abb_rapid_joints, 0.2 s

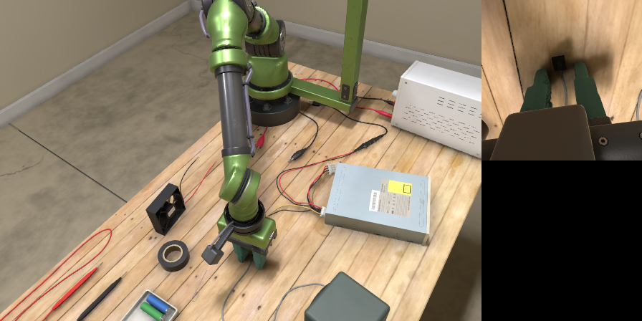R joints -21 46 14 86 -29 58 -166, 423 248 774, 0 -1 -100, -17 98 -1, 28. Camera 704 532 1444, -51 -49 -71, -61 79 -11
MoveAbsJ [-21.1,46.0,13.9,85.9,-28.9,58.5,-166.1], vmax, fine, tool0;
g_MoveTo 28.1;

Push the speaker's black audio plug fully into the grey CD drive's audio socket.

MoveAbsJ [-21.1,46.2,13.9,86.0,-28.8,57.9,-165.9], vmax, fine, tool0;
g_MoveTo 0.1;
